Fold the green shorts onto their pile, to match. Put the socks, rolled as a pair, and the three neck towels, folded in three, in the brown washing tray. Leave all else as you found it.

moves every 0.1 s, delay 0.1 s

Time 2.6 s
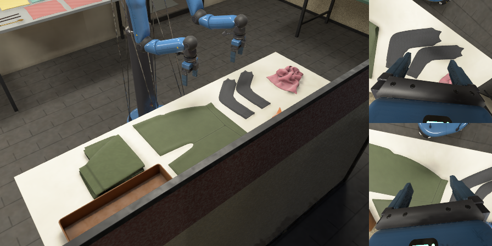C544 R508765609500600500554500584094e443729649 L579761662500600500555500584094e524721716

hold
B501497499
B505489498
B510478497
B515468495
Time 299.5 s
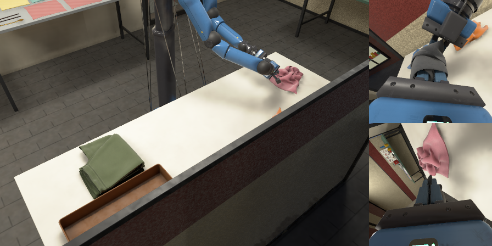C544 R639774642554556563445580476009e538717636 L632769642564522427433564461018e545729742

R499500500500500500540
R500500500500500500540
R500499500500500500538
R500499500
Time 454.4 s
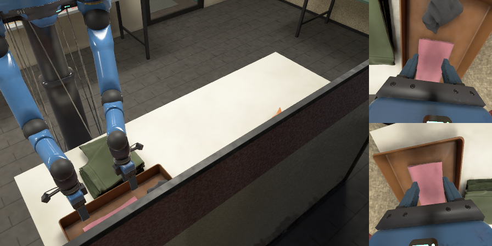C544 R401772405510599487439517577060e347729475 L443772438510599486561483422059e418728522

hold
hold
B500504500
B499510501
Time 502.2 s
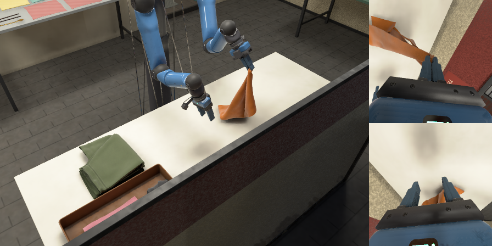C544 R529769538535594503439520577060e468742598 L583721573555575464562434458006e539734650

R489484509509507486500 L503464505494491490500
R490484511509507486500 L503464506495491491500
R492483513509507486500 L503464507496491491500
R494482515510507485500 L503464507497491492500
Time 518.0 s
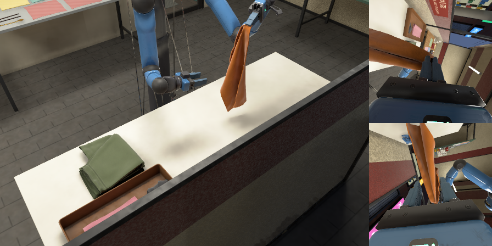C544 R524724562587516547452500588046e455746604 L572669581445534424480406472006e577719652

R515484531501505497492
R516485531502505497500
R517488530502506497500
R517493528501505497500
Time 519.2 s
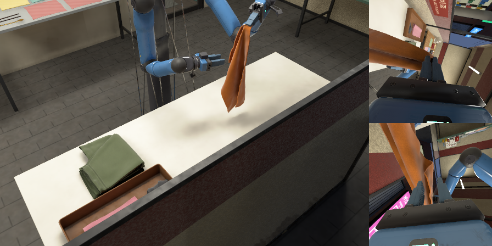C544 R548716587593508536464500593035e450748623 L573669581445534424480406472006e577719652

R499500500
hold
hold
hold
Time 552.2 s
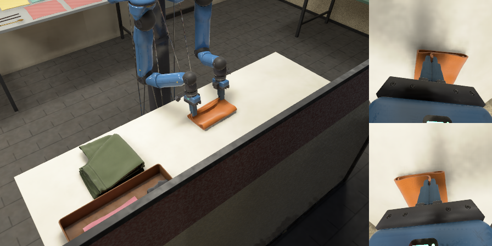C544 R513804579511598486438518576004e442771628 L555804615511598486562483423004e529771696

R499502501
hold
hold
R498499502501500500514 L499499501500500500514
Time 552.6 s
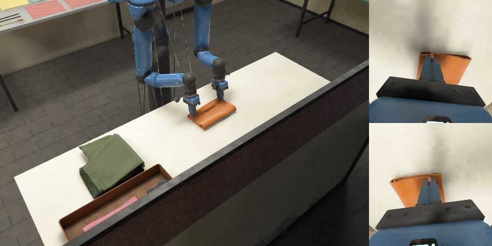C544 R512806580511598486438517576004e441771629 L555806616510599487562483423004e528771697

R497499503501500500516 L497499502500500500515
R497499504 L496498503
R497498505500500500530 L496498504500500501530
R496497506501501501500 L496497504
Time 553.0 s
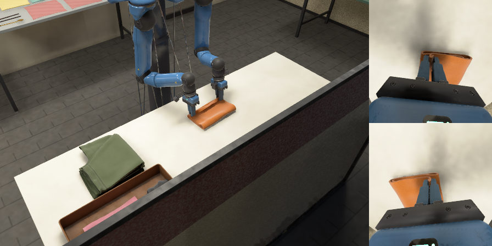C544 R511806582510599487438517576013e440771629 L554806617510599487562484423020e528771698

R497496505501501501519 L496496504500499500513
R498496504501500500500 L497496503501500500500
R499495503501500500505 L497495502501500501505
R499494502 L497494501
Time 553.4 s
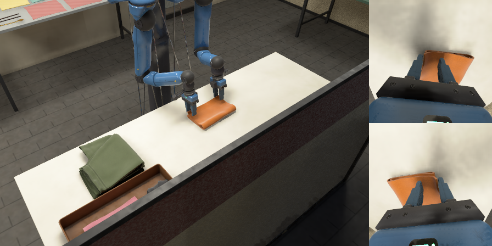C544 R510804584510599488438515577045e439771630 L552804618510599488562485423045e528771699

R499493502500500501505 L498493501500500500505
R499492503 L499492501
R500491502500500500504 L498492501501500500504
R500492501501500500500 L498492501501500501500
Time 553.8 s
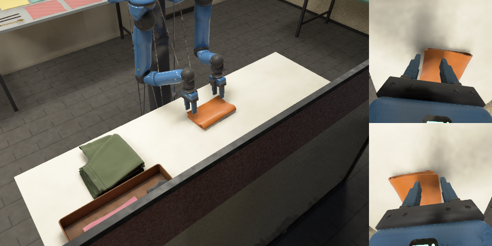C544 R509801585509599488438515577054e439771629 L551801619509599488562485423054e528771699

R500493501 L499492500
R500493500 L500493500
R500494500 L500495500
L500497500
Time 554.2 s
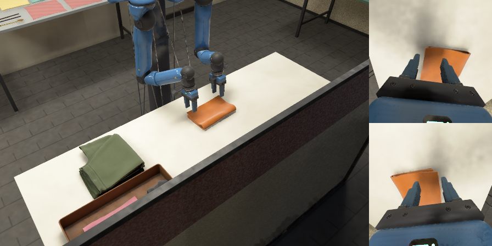C544 R510798585509599489438514577054e441771628 L551798619508599489563486423054e528771697

R500499500500500500503 L500499500500500500503
hold
hold
hold
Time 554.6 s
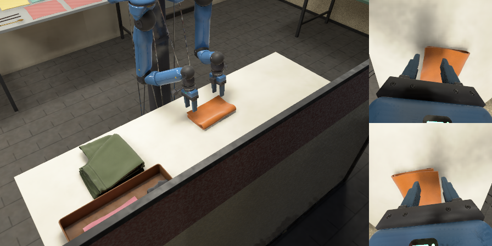C544 R510797585509599489438514577054e441771628 L551797619508599489563486423057e529771697

hold
hold
hold
R500507501501500501500 L500506499501500501500
R501515501502500502500 L500514499502500501500
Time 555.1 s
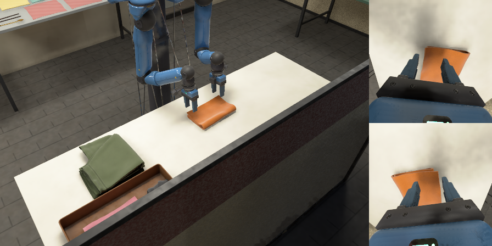C544 R510798585509599489438514577057e441771628 L551798619508599489563486423057e529771697

R502521500502499502500 L500520499503500501500
R501523500502499502500 L500523499503500501500
R500521500501500501500 L500521499
R500517500 L500517500
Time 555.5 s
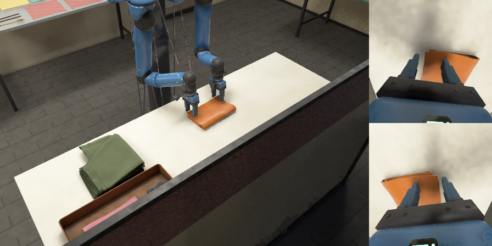C544 R510807585505600493437509577057e441771628 L551807618507600493563490423057e529771697

R500509501 L500509500
R500502501 L500503500
hold
L500501500
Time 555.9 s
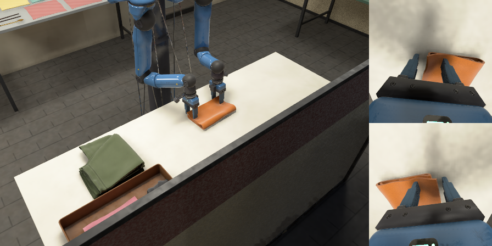C544 R510810585506599492437510577057e440771629 L551810618507599492563490423057e528771698

R500501500500500500495 L500501500500500501495
R500501499
R501501498500500500490 L501501499500500500490
R502501498 L502501498
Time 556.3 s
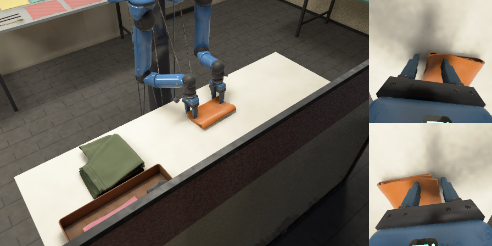C544 R510810585507599492437511577047e440771629 L551810618507599492563490423052e528771698

R502501498500500500495 L502501498500500500495
R502501498 L502501498500500499500
R501501498499500500496 L502501498500500499496
R502501497 L502501498
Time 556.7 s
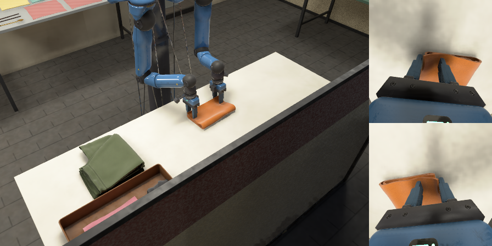C544 R511810584507599491438512577038e440771629 L552810617508599491563488423038e528771698

R502501497500500500495 L502501498500500500495
R502501497 L502501497
R501501498501500500496 L502501497500500501496
R502501498 L502501498
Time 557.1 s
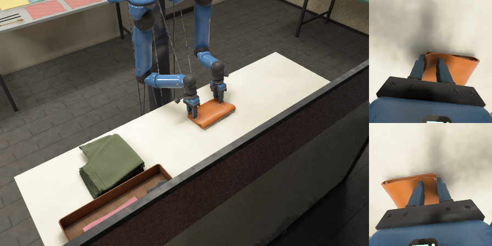C544 R512810583508599490438512577029e441771629 L552810616508599491563488423029e528771697

R502501498500500500495 L502501498500500500495
R502501497 L502501498
R501501497500500501495 L502501498501500500495
R501501497 L503501497
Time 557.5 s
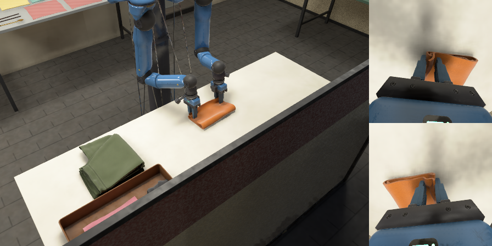C544 R512810582508599490438512577021e441771628 L553810616508599490563488423021e529771696

R502501497500500500494 L503501497500500500494
R502501497 L502501497
R502501497 L502501498
R502501497
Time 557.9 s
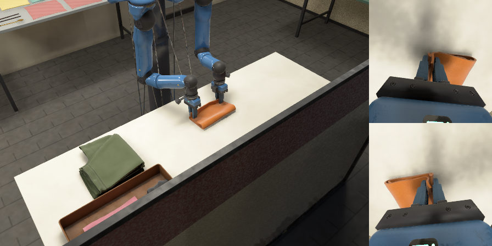C544 R513810582508599490437512577017e442771628 L554810615508599491563488423016e529771695

L501501499
hold
R500501499500500500492 L501501499501500500492
R500501499500500500492 L501501499500500500492
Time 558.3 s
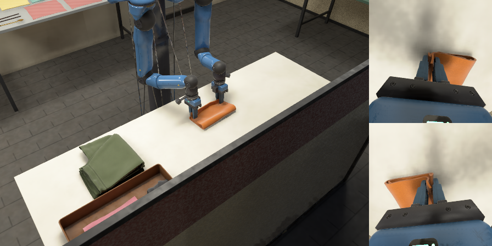C544 R513810581508599490437512577017e443771627 L554809614508599491563488423016e529771695

R500501499500500500492 L500501500500500500492
L500501500
R500502499500500501494 L500502500501500500495
R500502499500500501495 L500503500501500500495
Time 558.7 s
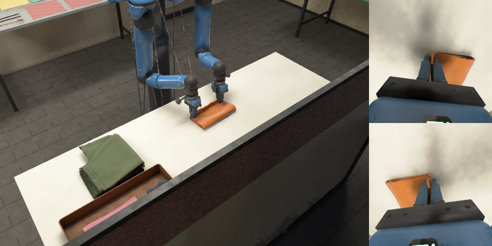C544 R513809581508599490437512577010e443771627 L554809614508599491562487423009e529771694

R500502499500500500495 L500503500
R500502499 L500503500500500501500
hold
hold
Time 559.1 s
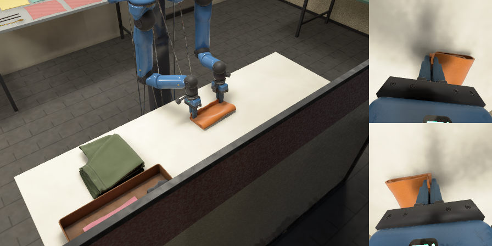C544 R513809581508599490437512577008e443771627 L554809614508599490562487423009e529771694

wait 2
R501495497499500500500 L501497499500500500500
R503488495498500499500 L503490497499500499500
R505483492497500498500 L505485494498500498500
R505480491497500498500 L507481493497500498500
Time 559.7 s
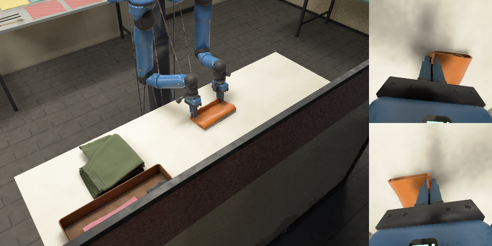C544 R514807580509599489437514577007e444771627 L555807614509599490562486423008e529771694

R507478490497500498500 L508478492496500497500
R508477488496500497500 L510477490496500496500
R511476485494500496500 L513476486495500496500
R513476482494500495500 L515476483494499495500
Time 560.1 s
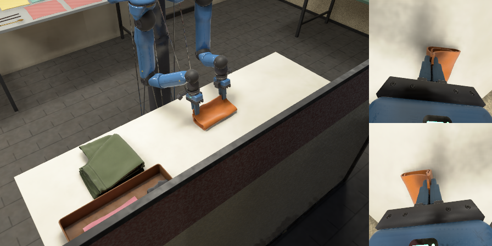C544 R517798576513598484438520576007e448771624 L558798610513598484561480424008e530771690

R516475479493500495500 L518476480494499494500
R518476476493501495500 L519476478494500494500
R519478474493501494500 L521478476493500494500
R520480473493500494500 L522480474493500494500
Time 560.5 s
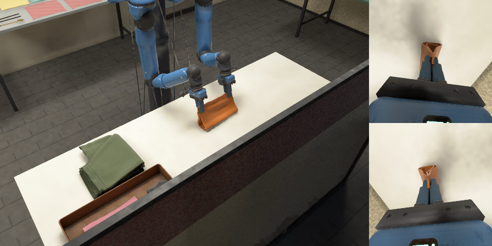C544 R524787567520595475440532574007e455771620 L565787601520595475560469426008e533770682

R521481472493500495500 L524482473494500494500
R522483471493500495500 L525483473494500494500
R523485470493500495500 L525484472494500494500
R523486469493501496500 L525486471494499495500
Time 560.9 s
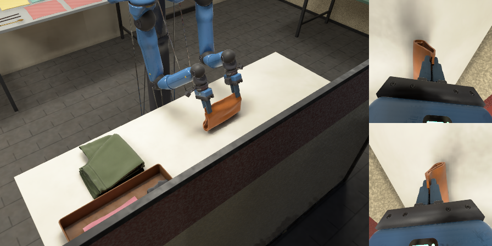C544 R534779555528590467443543570007e463770614 L575779589527590466557457430008e537768673

R523489470494501496500 L525489472494499495500
R522491471495500496500 L524492473495500495500
R520493472495500496500 L523493474496500496500
R519494473495500497500 L522494475496500496500
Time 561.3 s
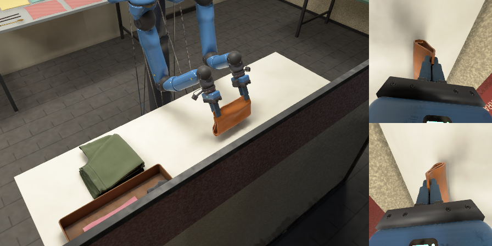C544 R544774543533585460446552566007e471767607 L585774577533585460554448433007e541765665

R519495475496500497500 L521495477496499497500
R517495477497501498500 L519496479497499497500
R515497479497501498500 L517497481497500497500
R514498481497500498500 L516498483497500497500
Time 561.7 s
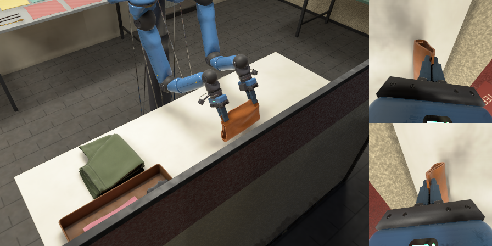C544 R552772532536582456448557564007e478764601 L594772566536582456552443436007e545761657

R512498483497500498500 L514498485
R509498486 L512499488498500498500
R505499492 L507499493
hold
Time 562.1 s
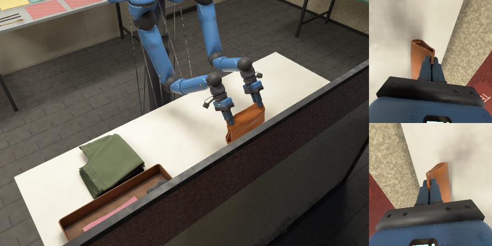C544 R558771525538580453450560562007e481762597 L599771559538580453550440438007e548758653

hold
hold
L501499501
R499495499e498496501 L501495501e500495500
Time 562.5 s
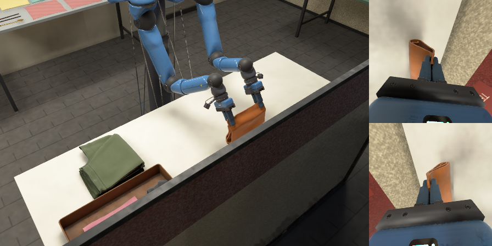C544 R559771524538580453450561562007e482762597 L600771558538579452550439438007e548758653

R499487499e498488501 L501487501e500487500
R499479499e499481501 L501479501e500480500
R498474500e500479500 L501474502e500478499
R498474500e500479500 L500474502e500478498
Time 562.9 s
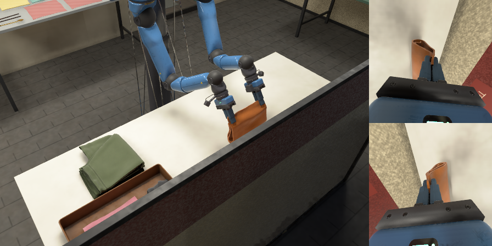C544 R559766524538580453450561562007e482757597 L600766558538579452550439438007e548752653

R499477500e500480501 L501477501e500479499
R499481499e499481501 L501481501e500480500
R499481499e499481501 L501482501e500480500
R498481499e498481501 L501481501e500480500
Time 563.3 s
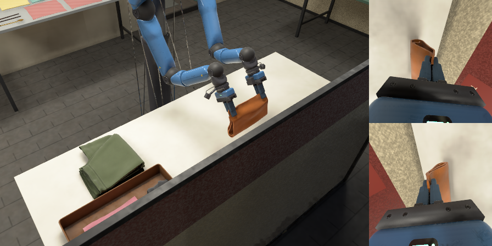C544 R559755524538579453450561562007e482747596 L600755558538579452550439438007e548743652

R498481500e498481502 L501481501e499480501
R498487500e496483503 L500487502e499482502
hold
hold
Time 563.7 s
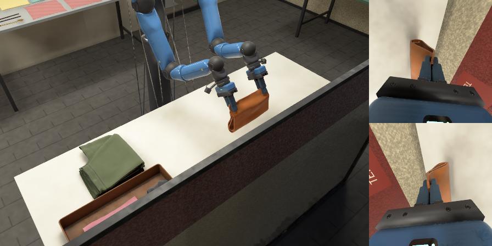C544 R559747524538580453450561562007e482739597 L600748558538579452550439438007e548734653

hold
hold
hold
hold
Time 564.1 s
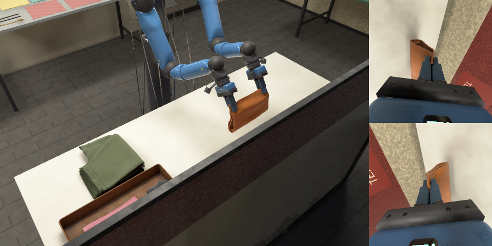C544 R559748524538580453450561562007e482738597 L600748558538579452550439438007e548734653

hold
B500499500
B500495499
B501490498
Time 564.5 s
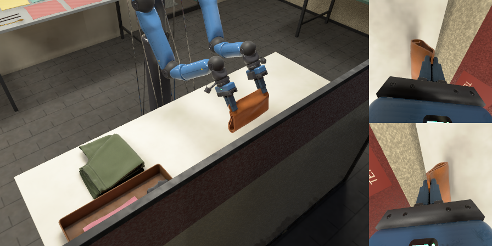C544 R558747524538579453450561562007e482738597 L600748558538579452550439438007e548734653

B501484498
B501478497
L499500499 B501473495
B501468494
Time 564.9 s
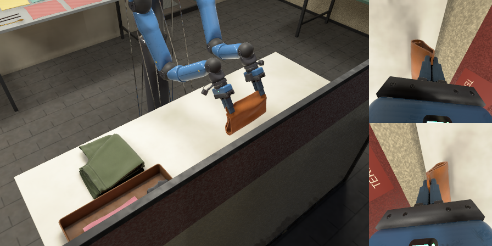C544 R553747519538580453450561562007e477738592 L595748553537579452549439438007e543734647

B501463494
B502458494
B502454493
B502451492
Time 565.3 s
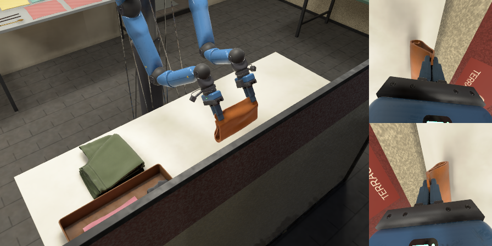C544 R539747506537580452451561563007e464738580 L581748539537579451548439437007e532734635

B502447491
B503443491
B502440491
B502439490
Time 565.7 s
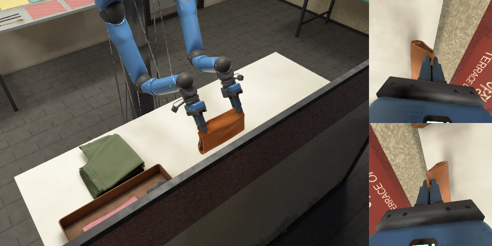C544 R518747488536580451453561564007e445738564 L561748520535579450546439436007e514734617

R498500499 B502437490
B503435490
R499500499499501500500 B503434490
R498500499 B503435489
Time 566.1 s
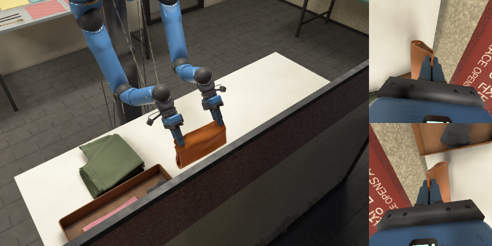C544 R493747467534580450455561566007e422738545 L537748497534579449545439435007e493734596

B502434489
B502435489
B503436490
B503438490
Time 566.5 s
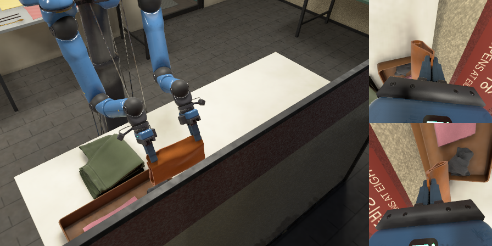C544 R465747446533579448458561567007e397738527 L510748475532579448542439433007e470734575

B502440491
B502443491
B502445491
B502449491
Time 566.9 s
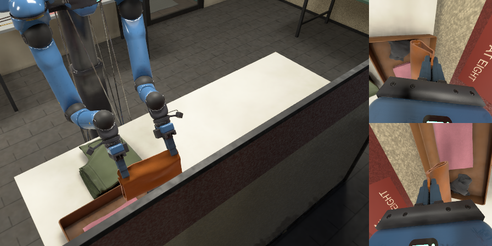C544 R440747427531579447460561568007e374738510 L486748455531579447540439432007e448734556

B502453492
B502457493
B502461494
B502466495
